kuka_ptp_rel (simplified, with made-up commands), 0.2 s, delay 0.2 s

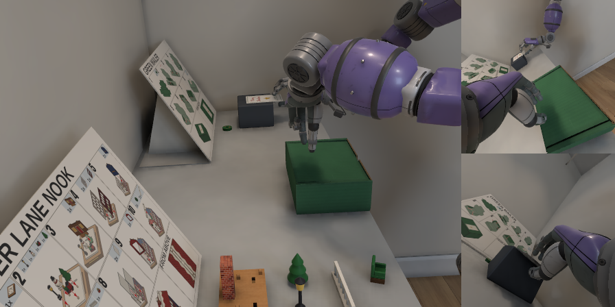R joints 72 66 -98 71 -71 -67 161, 571 -502 859, 88 -25 -41, 42 -1 91, 25, tips 16 23 125, 24 65 126, 6 62 126, -10 40 66. L joints 91 21 -58 70 89 -78 -49, 561 11 914, -3 -1 -100, -2 100 0, 28, tips 15 -25 124, 24 -69 125, 6 -69 125, -10 -41 66. Torso joints 422. Base. Camera 707 864 1273, 2 -92 -40, -100 1 -7

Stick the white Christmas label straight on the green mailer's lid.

R: PTP_REL {A1 0.04, A2 -0.05, A3 0.04, A4 0.00, A5 0.03, A6 0.07, A7 -0.07}
R: GRIP(7.2)
R: SET_thumb({thumb_x 0.0, thumb_y 3.5, thumb_z -1.0})
R: SET_index({index_x 0.1, index_y -3.7, index_z -0.9})
R: SET_middle({middle_x 0.0, middle_y -3.8, middle_z -0.9})
L: PTP_REL {A1 0.01, A2 -0.02, A3 0.00, A4 -0.06, A5 0.01, A6 0.00, A7 -0.04}
L: GRIP(28.9)
